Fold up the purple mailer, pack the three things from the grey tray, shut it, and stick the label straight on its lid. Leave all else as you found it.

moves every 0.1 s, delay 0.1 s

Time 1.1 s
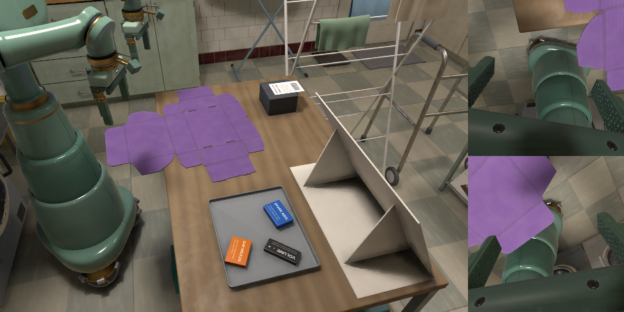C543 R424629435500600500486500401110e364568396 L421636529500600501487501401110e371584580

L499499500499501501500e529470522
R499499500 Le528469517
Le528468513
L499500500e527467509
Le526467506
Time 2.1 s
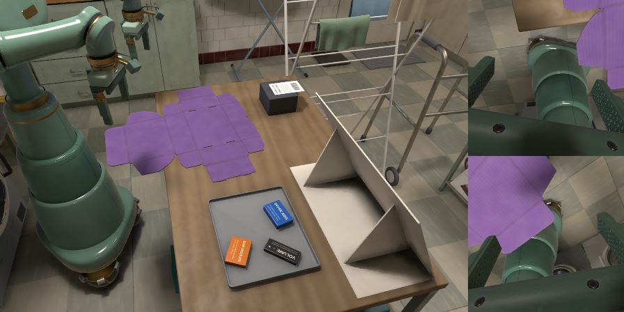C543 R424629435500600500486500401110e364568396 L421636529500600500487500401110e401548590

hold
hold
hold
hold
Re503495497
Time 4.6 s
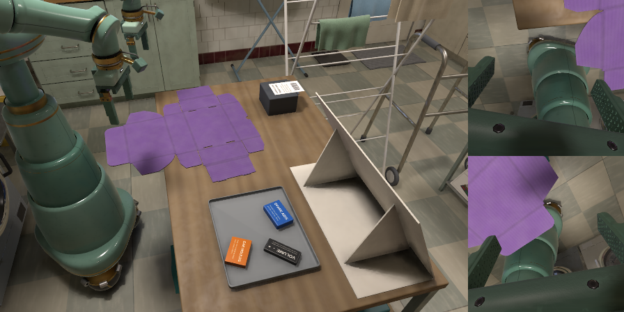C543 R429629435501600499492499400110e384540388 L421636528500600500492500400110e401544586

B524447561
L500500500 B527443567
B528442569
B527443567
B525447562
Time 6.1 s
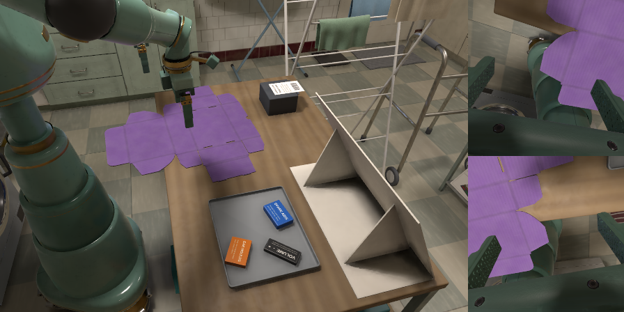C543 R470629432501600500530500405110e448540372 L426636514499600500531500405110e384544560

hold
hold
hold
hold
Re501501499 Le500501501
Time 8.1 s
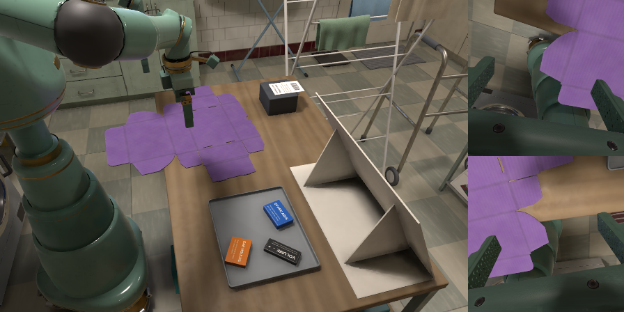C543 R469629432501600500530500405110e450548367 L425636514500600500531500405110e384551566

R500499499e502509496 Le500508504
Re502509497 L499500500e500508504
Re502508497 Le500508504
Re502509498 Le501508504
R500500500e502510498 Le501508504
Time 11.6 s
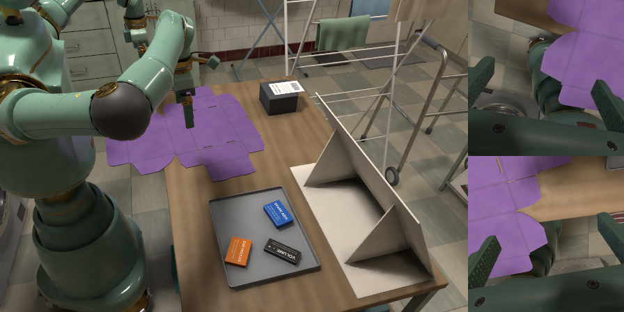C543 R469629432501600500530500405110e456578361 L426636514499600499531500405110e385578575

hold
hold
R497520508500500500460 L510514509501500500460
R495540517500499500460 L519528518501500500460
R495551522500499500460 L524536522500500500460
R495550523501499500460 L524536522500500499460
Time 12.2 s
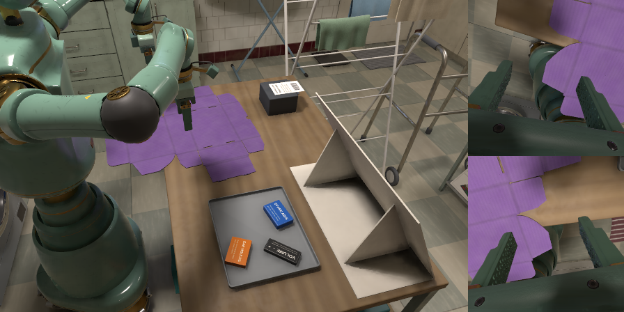C543 R468640436500600499531499405069e458581364 L431643519499600500531500405064e386582575

R492548523501500500460 L520536519500500499460
R491547524501500500468 L516538515500500499465
R490547527 L510543509
R490543527 L504543503
R493527518 L500528500
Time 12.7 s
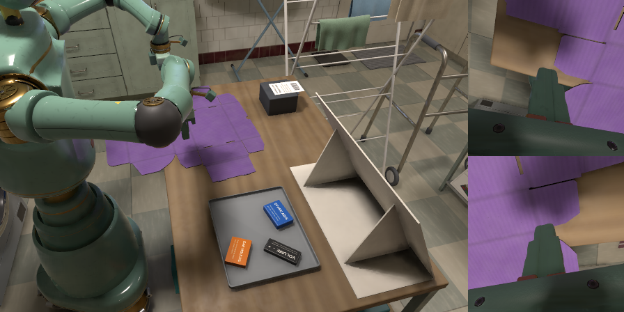C543 R464667450500600499532499405000e466598380 L439666527499600500531500405000e389598576

L499511500
L499501499
R499499500501500500500
hold
hold
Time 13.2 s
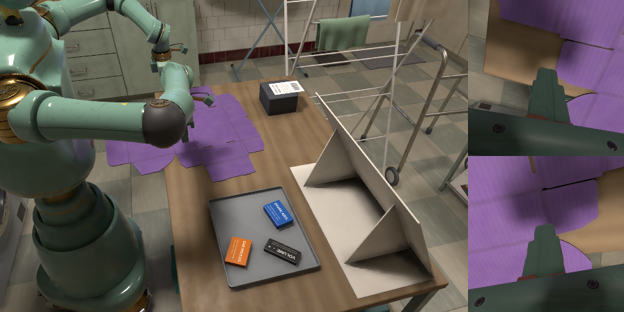C543 R464669452500600500532500405000e466599382 L439669526500600500531500405000e389600576

R497517514 L500518500
R494532527 L501536499
R494535526 L501537500
R496526516 L501524499
R497515505 L500511498
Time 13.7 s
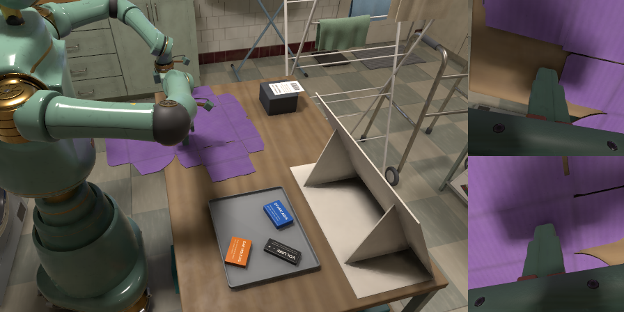C543 R462680461500600499532500405000e467606391 L440681527499600500531500405000e390606576

hold
R498508501
hold
L500503499
R498507501 L501502496
R498505501 L502500492
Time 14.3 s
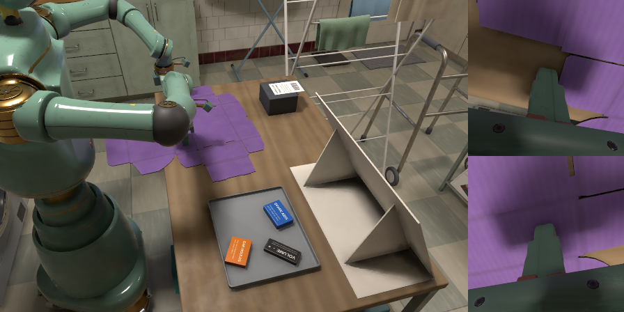C543 R462681462501600500532499405000e466607392 L440682526500600500531500405000e390608575

L503496492497500499500
L503491494493500497500
L502488493486500495500
L502488492480500493500
L502489491477500492500
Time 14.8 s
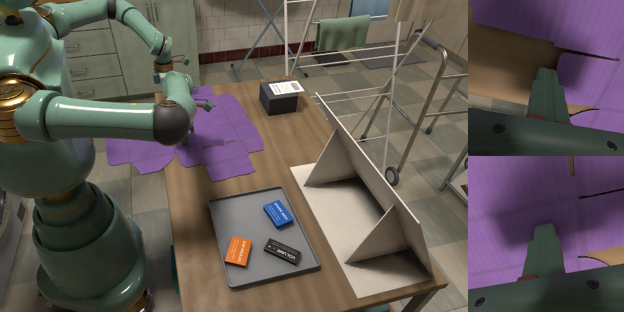C543 R462681462501600499532499405000e466607392 L440680524503600492531491405000e387608577

L503489490476500492500
L504490487475500492500
L505491483476500493500
L507492478479500493500
L509494474483500494500
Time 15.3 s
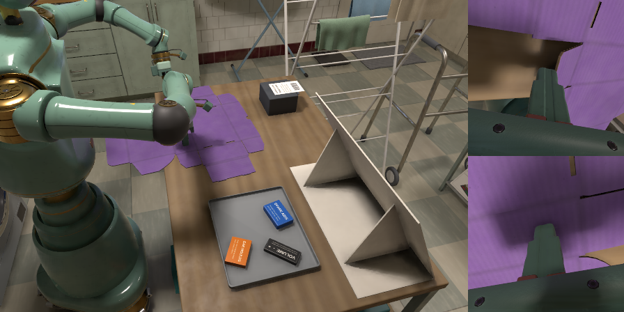C543 R462681462501600500532499405000e466607392 L442674519517585450526447419000e371614583

L509493476
L508494476499500500500
L508497475508500503500
L508501476514500505500
L507505478518500506500
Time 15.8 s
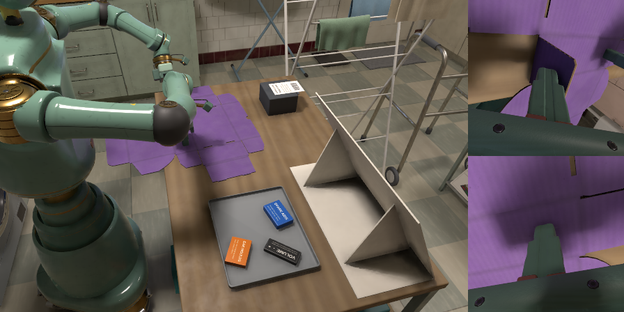C543 R462681462501600500532500405000e466607392 L446671508518581445525442423000e378615580

L507509481520500507500
L506514484522500507500
L505517487521500507500
L503518491516500505500
R500504498 L502516496511500503500
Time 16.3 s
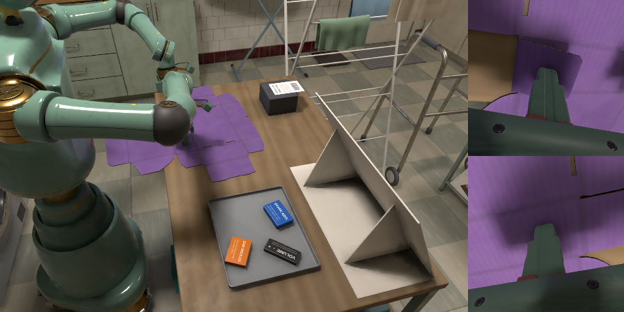C543 R462681462501600500532500405000e466607392 L449678497506598480531479407000e405609564

R504497485 L501510499506500502500
R510491469
R516491456e496498454
R518496451e492501448
R518500448e488501448
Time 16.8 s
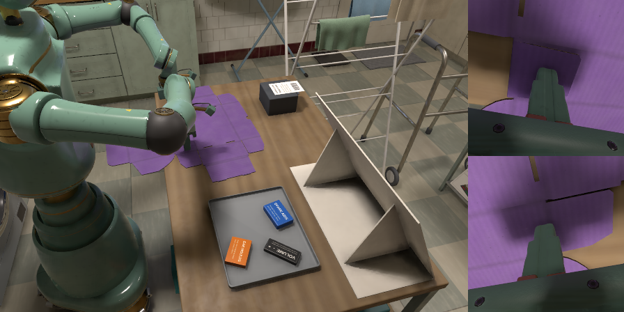C543 R465678451501600500532500405000e466606381 L449680497504599488531487406000e407608561

R517500451e486498455
R511507469
R505513490
R500511504
R498503508500500500500 L500505500
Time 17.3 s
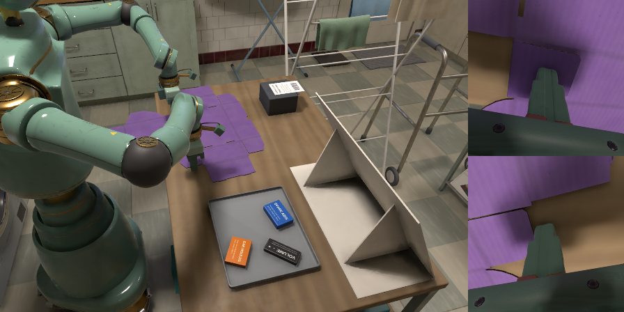C543 R472681432500600500532500405000e460608363 L449680497504599488531487406000e408608562

R498497507503500501500
R498492505507500503500
R498489506514500505500
R497489507519500507500
R497489508523500508500
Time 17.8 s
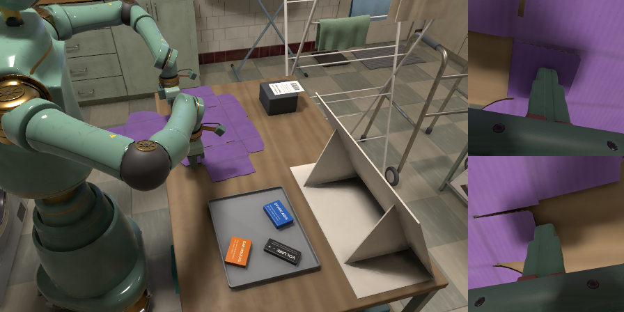C543 R471679434497600509531510406000e459608360 L449680497504599488531487406000e408608562

R496489510524500509500
R495490513524500509500
R493491516523500509500
R491492521521500508500
R492493524517500506500
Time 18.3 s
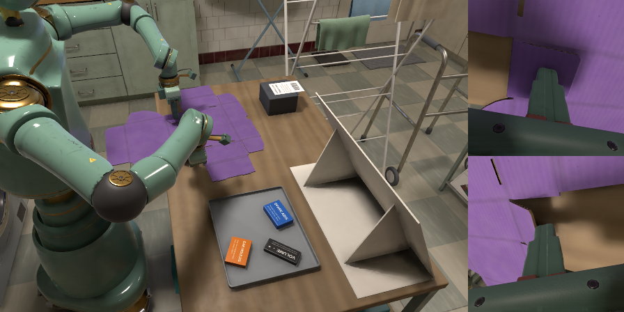C543 R470674438484587547527550418000e450613347 L449680497504599488531488406000e407608562

R493493524
R492495525500500500500
R491497525492500497500
R492501523487500495500
R493505522482500494500
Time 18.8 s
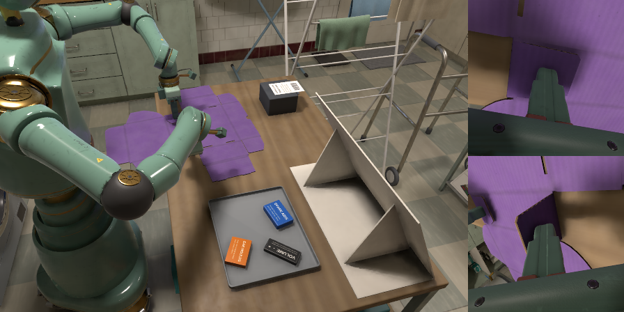C543 R465671451482581556526558423000e454616352 L449680497504599488531487406000e408608562

R494510520479500493500
R495515517478500492500
R496518513480500492500
R498517508484500494500
R499515504489500496500
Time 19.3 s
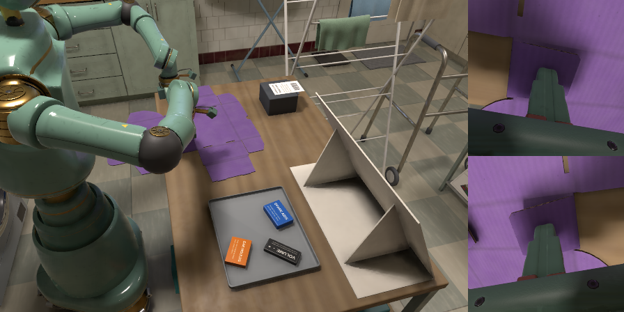C543 R462678461494598521531522407000e465609380 L449680497504599488531487406000e408608562

R499509502
hold
hold
R502488493499500500500 L497487508500500501500
R506470485497500500500 L495470518502500501500
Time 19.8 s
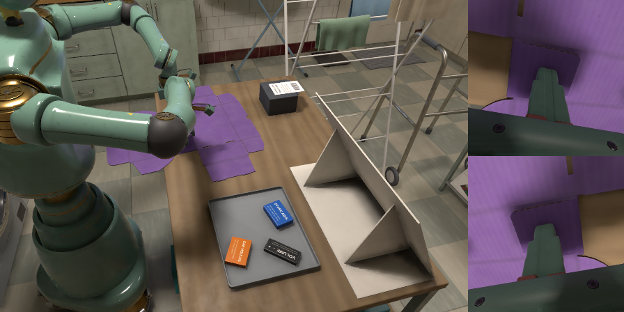C543 R462680461496599514531514406000e466608384 L449680497504599488531487406000e408608562

R511458479494500498500 L495459528505500501500
R514459477492500497500 L495460533508500503500
R523468484492500498500 L502468539508501503500
R532479494494500499500 L511478541506501503500
R538491508497500498500 L521490542503500501500
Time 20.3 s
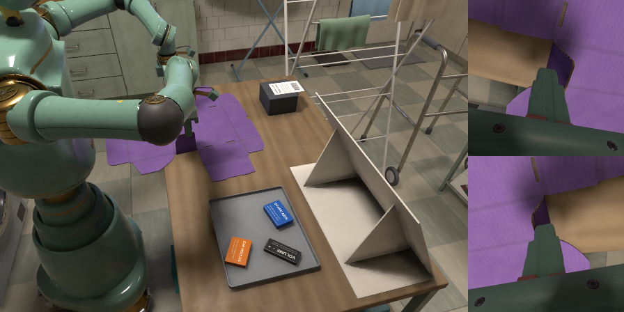C543 R469662452500600503531503405000e465595380 L448663511502600498531497405000e402595567

R540500519499500497500 L529499540502500499500
R540508527501500496500 L536505535502500496500
R539512530502500495500 L542508529502500494500
R538514531502500494500 L545510526502500494500
R537514531503499493500 L546510526502500494500
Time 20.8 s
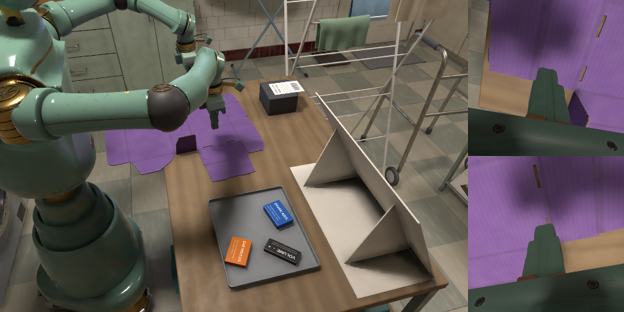C543 R489663462504600501531500405000e467597393 L465662530504600502531500405000e402597568

R537514531503499493500 L545513525502500493500
R537516530503500494500 L542517522502500493500
R534524525503500494500 L537528517502500493500
R528532519502500494500 L530536511502500494500
R517530511 L517533505
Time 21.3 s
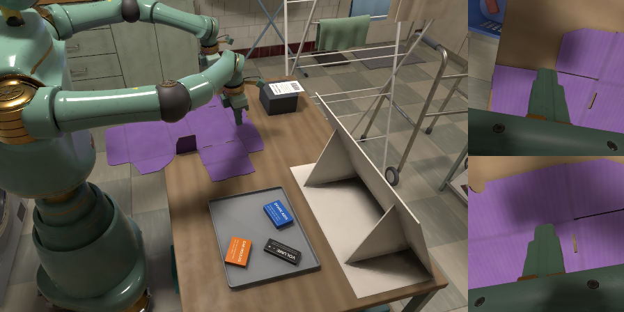C543 R509672476513599504531500405000e464607413 L487671542514599505531500405000e410606559

R506522504501500497500 L506523501
R501511500 L501512499501500498500
hold
hold
L501501495
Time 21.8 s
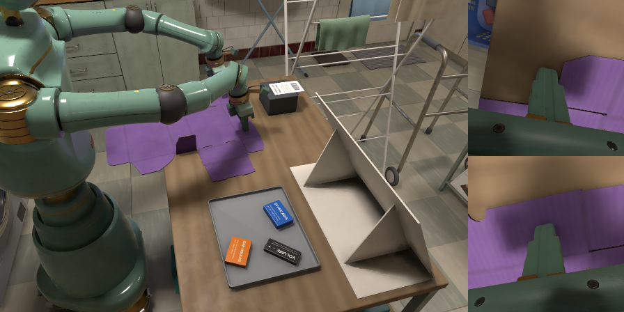C543 R513680479518598505531500405000e462613419 L491682544517598506531501405000e413613555

R499505500 L502500492499500500500
L502496491497500499500
L502491494493500498500
L502489494486500495500e490498513
L502489493480500493500
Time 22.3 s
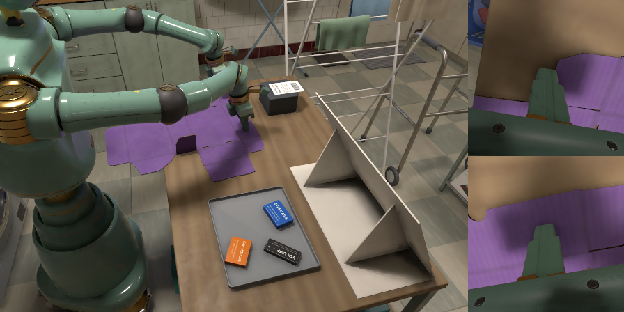C543 R513680479518598505531499405000e462613419 L492680542519598500531494405000e411612557

L503488492477500492500
L503488491476500492500
L504490488476500492500
L505491485477500492500
L507492479479500493500
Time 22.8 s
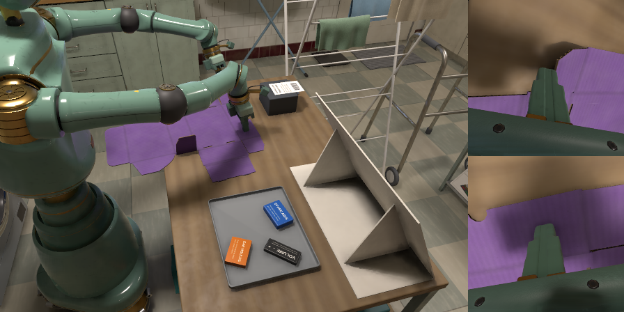C543 R513680479518598505531499405000e462613419 L492675539530589466529458414000e404616563

L509494475483501494500
L509493475
L508494475500500500500
L508497475508500503500
L508501475514500504500
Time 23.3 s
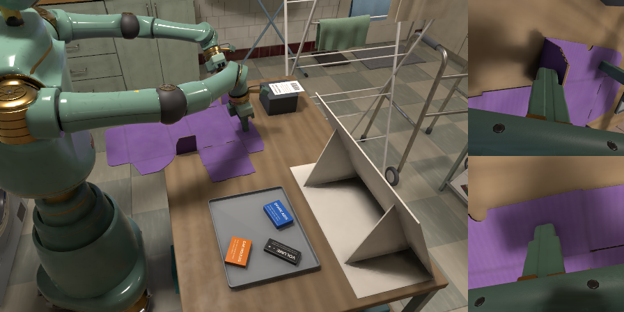C543 R513680479518598505531499405000e462613419 L496671528536578448524439425000e405621561

L508506478518500506500e523481480
L507510480521500507500
L506514484522500507500
L505517487521500507500
L503518492516499506500
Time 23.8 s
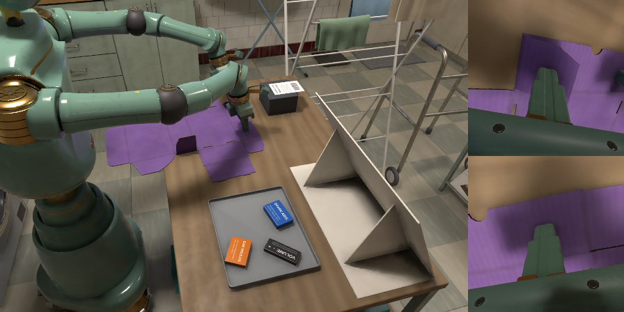C543 R513680479518598505531499405000e462613419 L500675516527593476529468410000e416613550

R500504498 L502516496511499504500
R504498485e506494483 L500510499506500502500
R510491469
R515490456
R517496450
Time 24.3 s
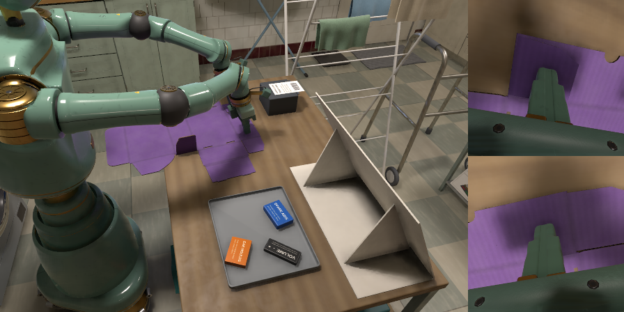C543 R515679473518598505531499405000e464611412 L501680514521597493531487406000e422612540

R518500448
R517501451
R511507469
R504514490
R499511504
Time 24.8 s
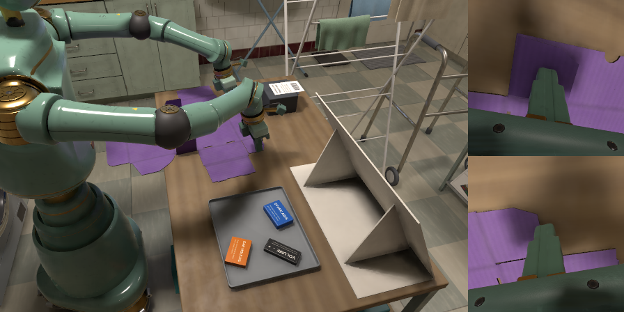C543 R523678449518598506531500405000e466611393 L501680514521597494531487406000e422612540

R497502508501500500500
R497497508503500501500
R497492509507500503500
R496489510514500505500e500498485
R496489510521499507500e499502478
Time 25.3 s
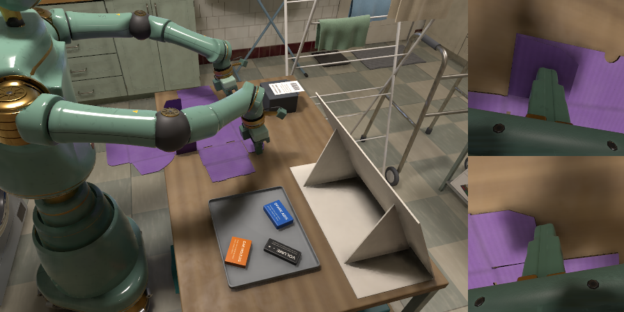C543 R523680450516598509531503405000e466612393 L501680514521598494531487406000e422612540

R496489510524499508500e497508476
R495489511524500509500
R494490514524500509500
R494491517524500508500
R492493522521500507500
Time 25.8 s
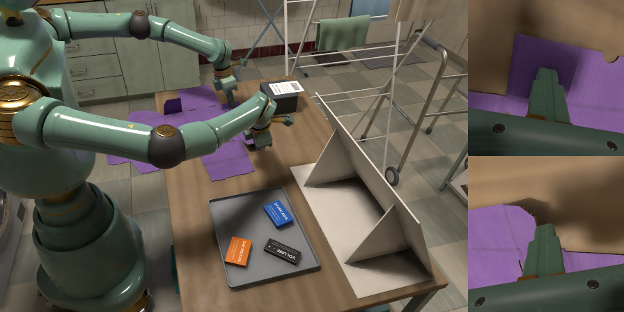C543 R521674453505589545528542414000e465616382 L501680515521598494531488406000e422612540

R493493524517500506500
R491493525
R491494525500500500500
R491497525492500497500
R491501524486500496500
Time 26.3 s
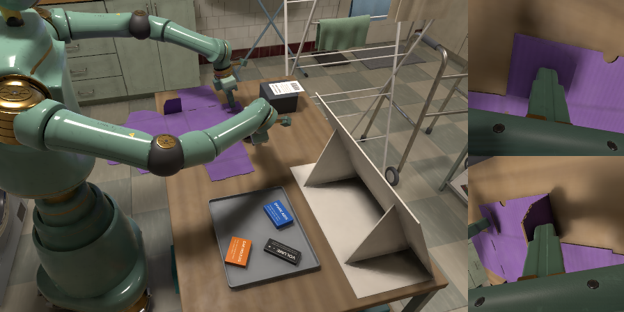C543 R517670465499577563525562425000e464620383 L501680515521597494531487406000e421612540

R493506522482500494500
R494510520479500493500
R495515517478500492500
R495518513479500492500
R497518508484500494500
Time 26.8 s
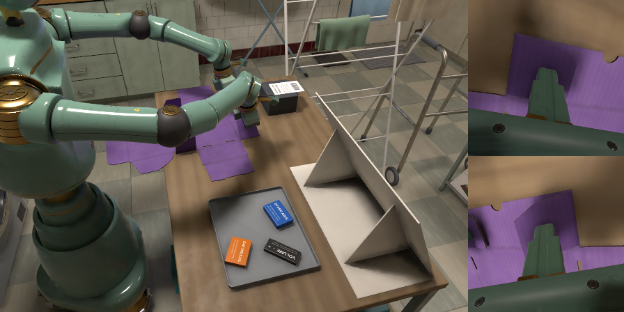C543 R514674476507593536530532410000e466613400 L501680515521597494531487406000e422612540

R499515504489500496500
R500510501494500498500
hold
R500506500
hold
